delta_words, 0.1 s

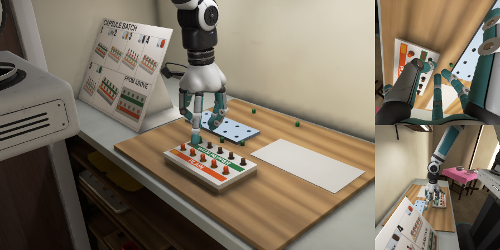R 13 372 816, 0 100 -1, 100 0 9, 17, tips 0 -16 146, 111 -36 130, 10 14 146, -9 14 146, -112 -36 130. Base. Camera 451, -3 41 91, 100 8 0

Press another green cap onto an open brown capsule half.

R right 12 away 9 cw 24t500500500i501500499m500500500r500499500l499500499 B500500500
